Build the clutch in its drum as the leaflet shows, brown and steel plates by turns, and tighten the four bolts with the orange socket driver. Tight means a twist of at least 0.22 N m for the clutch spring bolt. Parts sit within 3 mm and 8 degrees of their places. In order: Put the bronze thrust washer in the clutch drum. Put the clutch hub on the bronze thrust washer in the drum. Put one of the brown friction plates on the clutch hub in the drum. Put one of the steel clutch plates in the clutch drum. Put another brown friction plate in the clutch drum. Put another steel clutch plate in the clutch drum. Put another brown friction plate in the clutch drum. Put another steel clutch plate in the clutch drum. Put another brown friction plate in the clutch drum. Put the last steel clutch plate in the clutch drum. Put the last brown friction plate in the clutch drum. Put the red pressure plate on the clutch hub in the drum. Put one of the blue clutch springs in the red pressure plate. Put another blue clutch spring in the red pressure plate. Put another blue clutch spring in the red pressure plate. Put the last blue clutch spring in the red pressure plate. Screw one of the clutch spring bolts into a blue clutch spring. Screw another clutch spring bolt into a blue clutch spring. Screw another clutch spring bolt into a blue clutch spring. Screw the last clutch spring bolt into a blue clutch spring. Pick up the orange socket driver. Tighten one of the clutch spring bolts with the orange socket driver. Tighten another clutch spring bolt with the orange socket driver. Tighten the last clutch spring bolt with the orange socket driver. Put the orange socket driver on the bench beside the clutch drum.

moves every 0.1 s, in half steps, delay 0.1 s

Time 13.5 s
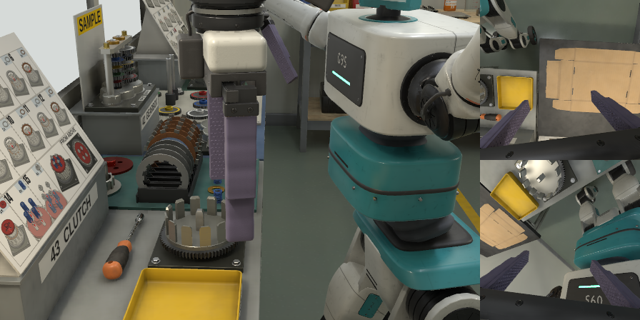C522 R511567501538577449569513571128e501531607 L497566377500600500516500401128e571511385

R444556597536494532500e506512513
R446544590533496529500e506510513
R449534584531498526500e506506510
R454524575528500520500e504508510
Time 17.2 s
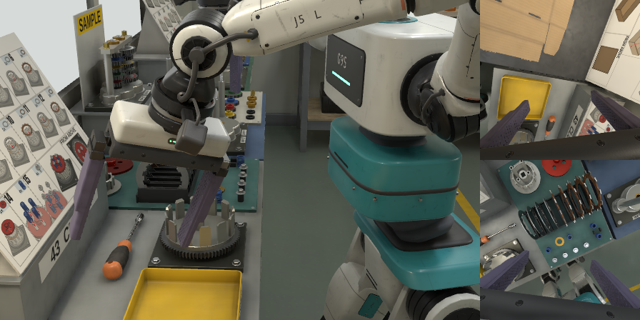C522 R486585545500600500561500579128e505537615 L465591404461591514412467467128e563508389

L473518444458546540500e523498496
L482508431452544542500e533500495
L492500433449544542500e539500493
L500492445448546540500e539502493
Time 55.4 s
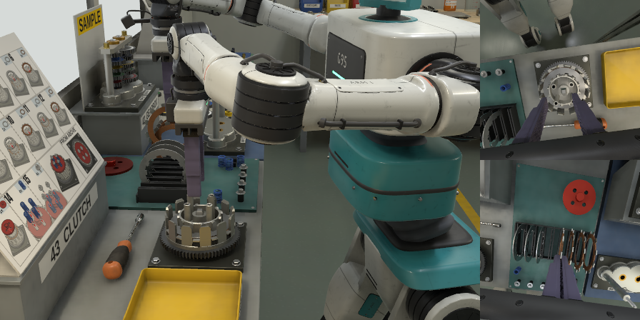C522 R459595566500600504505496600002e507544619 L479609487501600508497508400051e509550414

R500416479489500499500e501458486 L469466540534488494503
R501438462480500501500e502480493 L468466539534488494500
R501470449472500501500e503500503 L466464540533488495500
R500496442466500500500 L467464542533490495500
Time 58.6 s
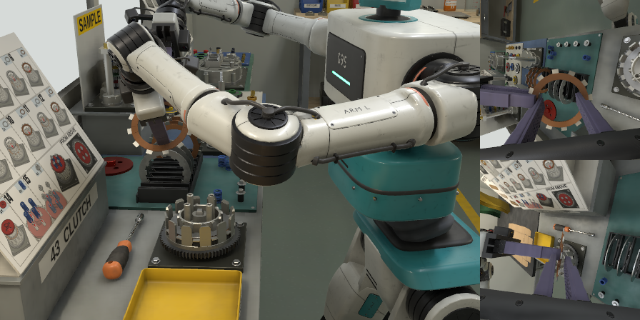C522 R460581524497571429503571571017e512553625 L460590516503571571523568431065e508563416

R500490534517500498500 L508506488491504502500
R497512524528500499500 L516512476481506503500e503476492
R496526514536500498500 L524516463474508504500e502466490
R496530511537500500500 L530518455470510505500
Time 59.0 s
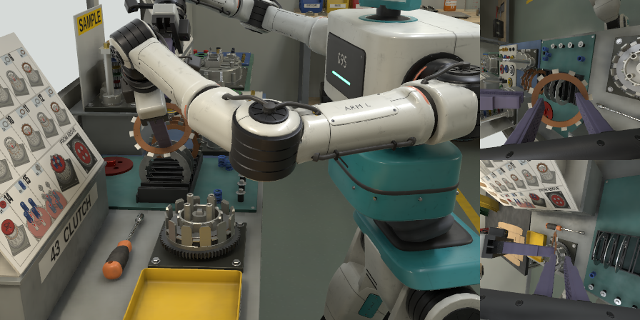C522 R460580530498579439504561579017e511550624 L462592514504575565520564425065e508561416

R496532511537500500500 L532522454467510505500
R495534510536500498500 L532522454466510506500
R495532510536500498500 L532522451466510506500
R496530511536500498500 L532520451467510505500
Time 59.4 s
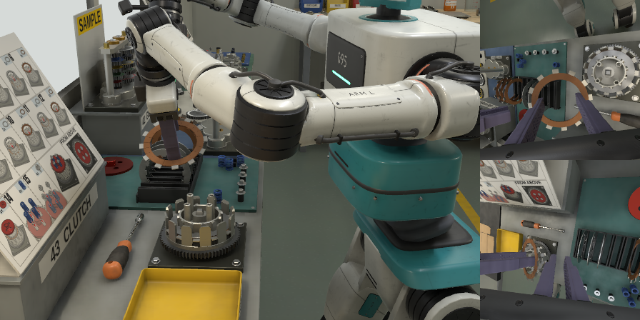C522 R459587533499593463504537593017e503545616 L469596504504589545511544411065e509554414

R496530511537500500500e473474454 L530520452467512505500
R495534510535500501500 L530522452466512506500
R495538510533500501500 L532522454467510505500
R498544510528500499500 L530526455467510505500
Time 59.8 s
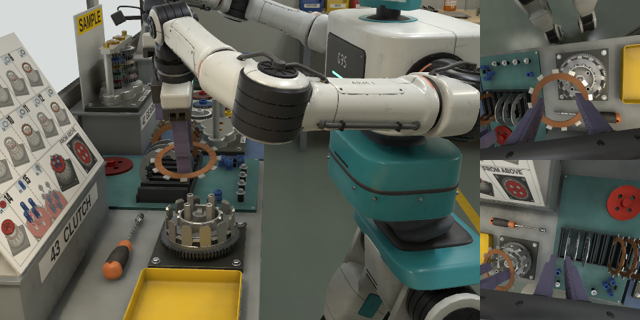C522 R459594535500599489504511599017e497540606 L476601493502598521502521402065e509549414

R500546506517500498500 L525540465473508502500
R498540501507500499500 L516552476483504502500
R500524500 L508554488491502502500
L503546497
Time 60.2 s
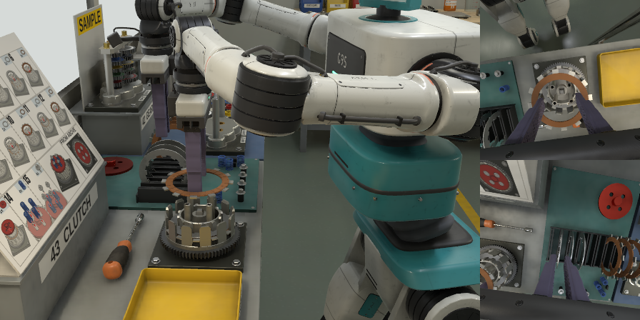C522 R458603537501600504504496600017e493541600 L481610485500600501496501400065e509548415

L503540500
L500532500
L500518500
L500506500
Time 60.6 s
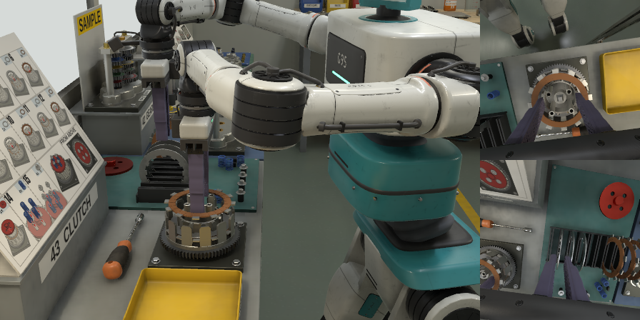C522 R458604536501600504504496600017e493542600 L481619484499600500496500400065e509552414

L500500500
hold
hold
hold
R500522500 L500506500
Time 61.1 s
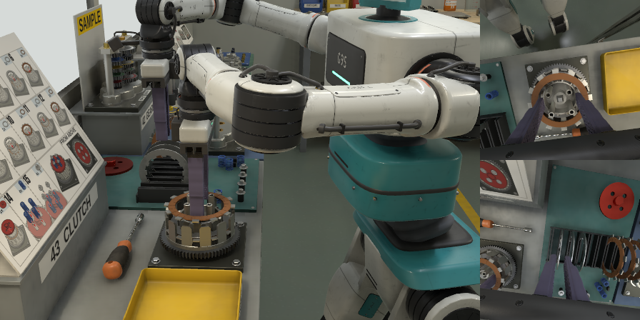C522 R458604536500600504504496600017e493542600 L481620484499600500496500400065e509553414

R500542500 L500512500
R500546500 L500514500499502498500e500500500
R500540500 L500512500
R500524500 L500508500500500500500
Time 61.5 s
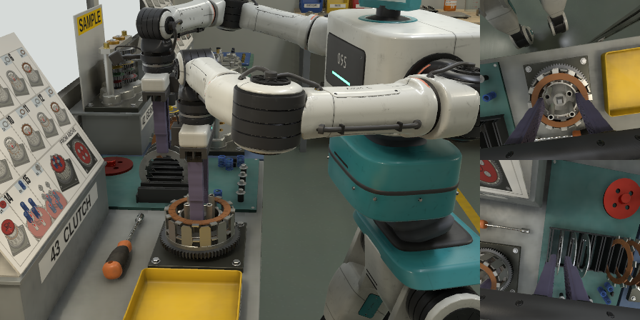C522 R458612536501600504505496600017e493545600 L481622484500600500495500400065e509553414

hold
L500500500
R500498500500500500483 L500500500500500500490
L500500500500500500490
L500500500500500500490
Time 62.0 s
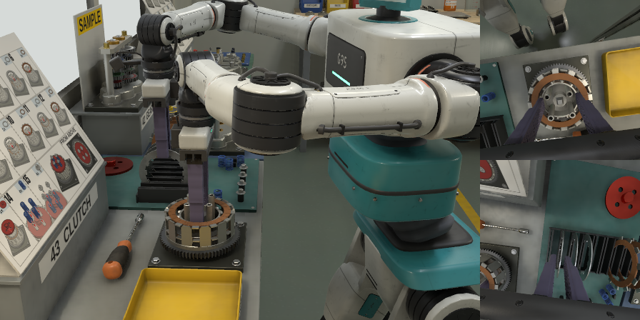C522 R458614536501600504505496600017e493547600 L481623484500600500495500400065e508553414

R500500500
hold
hold
R500496500 L500496500
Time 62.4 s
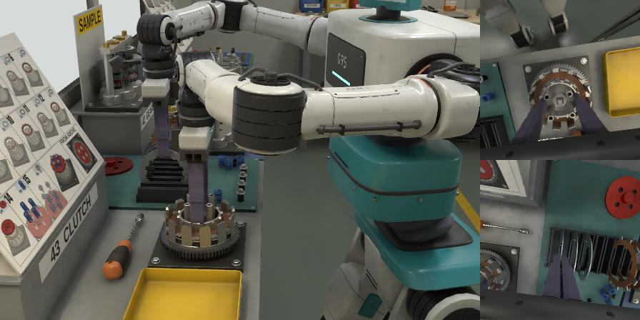C522 R458614536501600504505496600001e493546600 L481623484500600500495500400055e508553414

R500474500 L500474500
R499444498e505470496 L498448501503500500492
R500420497e506462495 L491432511510500499500
R502404496e505456488 L483428523518500500500
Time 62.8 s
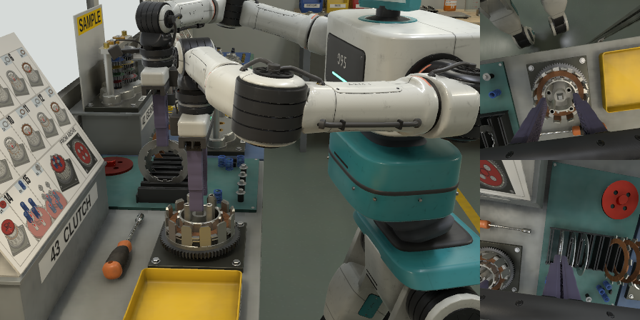C522 R458606536501600504504496600001e493543600 L481615485500600502495502400055e509551414

R499398496 L475440532526500499500
R499400496497500500500 L469458538533500498500
R502414490490500501500 L467466542536500498500
R502432487480500501500 L467464542536500498500
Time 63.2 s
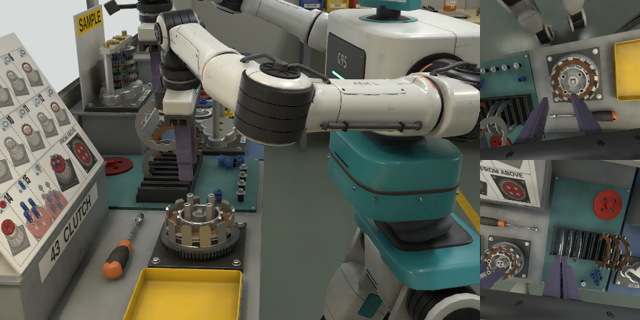C522 R458584535500600502504498600001e494534597 L475603492501597523495523403047e510549412

R502462487470500502500 L467464542536500498500
R502488485466500500500 L466464540534500500500
R503502482465500499500 L466464540534500500500
R504506480464500502500 L466462540534498500500
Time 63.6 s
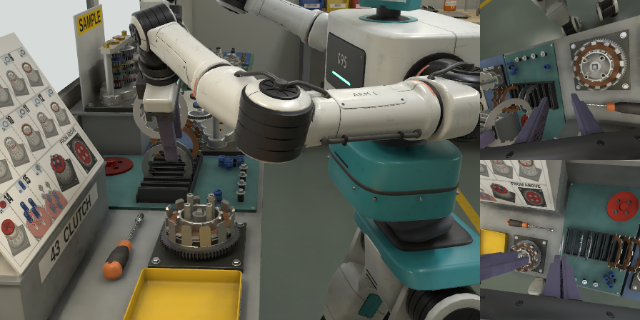C522 R459577532499598479504521598001e498535604 L468595501503588547496547412047e510554411

R504510483464500502500 L469464538534498500500
R504510483463500500500e529534549 L474466534530500501500
R503512482463500500500 L478474527524500500500
R504512480464500502500 L485482519516500500500
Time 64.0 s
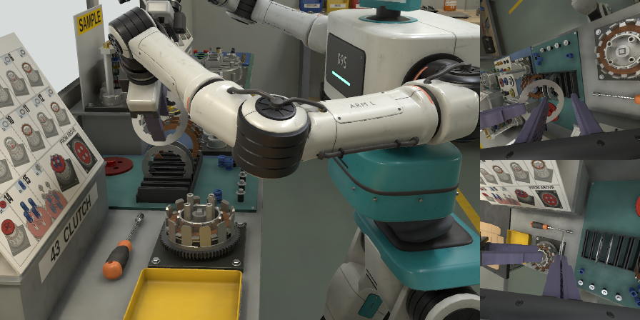C522 R459579528498588453504547588001e503543615 L461587509503575567496567425047e509560412

R506512482467500502500 L492490509508500501500
R504510483469500501500
R502508487476500500500
R501506492484500500500
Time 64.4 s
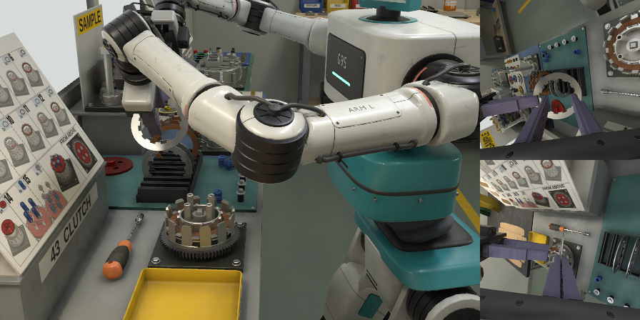C522 R460582524497574433503567574001e509552623 L460585511503571571496571429047e509562413

R502502496493500501500
R502500499497500500500
hold
hold
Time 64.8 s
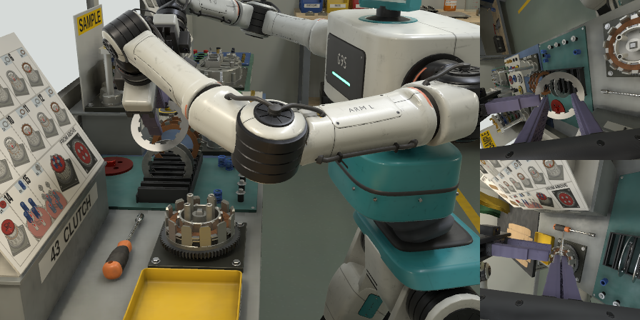C522 R461582523497571429503571571001e511554625 L460585511503571571496571429047e509562413

L501510510
L501520523
L501524526
L501518523500500500514
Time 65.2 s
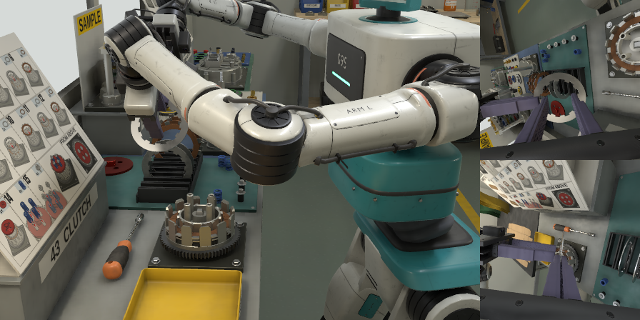C522 R461582523497571429503571571001e511554625 L460588514503571571496571429047e508563414

R500500500 L502510511
L500504503
hold
hold
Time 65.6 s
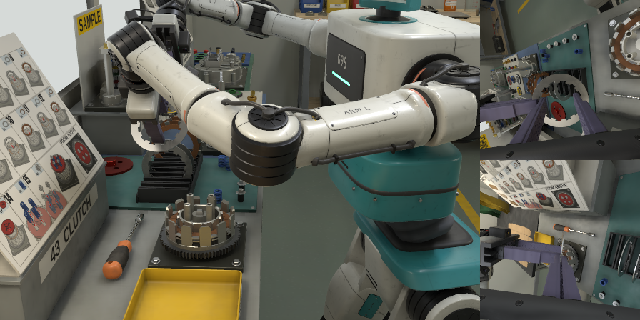C522 R460582523497571430503571571001e511554625 L460590516503571570496570429058e508564416

hold
R500500500500500500516
hold
hold
hold
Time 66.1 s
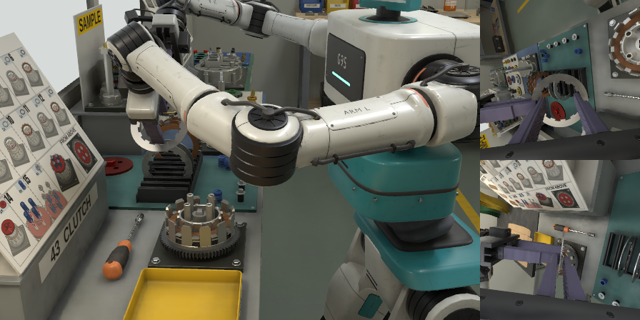C522 R460582523497571430503570571017e511554625 L460590516503571570496571429058e508564416

R500498503
R501482520
R503470543504500499500 L502500499
R500484561516500500500 L508504488493500501500
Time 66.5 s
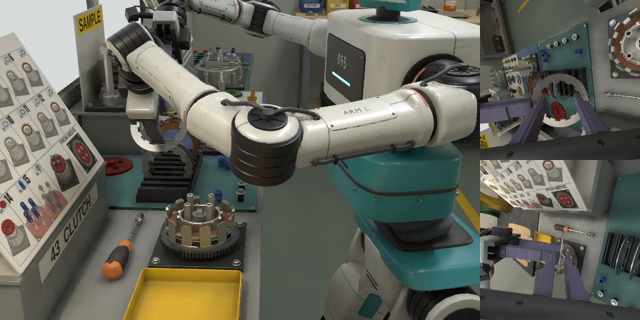C522 R461580526497571430503570571017e512554625 L460590516503571571496571429058e508564416

R498506571528500499500 L517512474482500500500
R499522572536500498500 L524516463473500500500
R498528571538500498500e493478492 L530518458469500501500e508460488
R498528568538500498500 L533522453467500502500
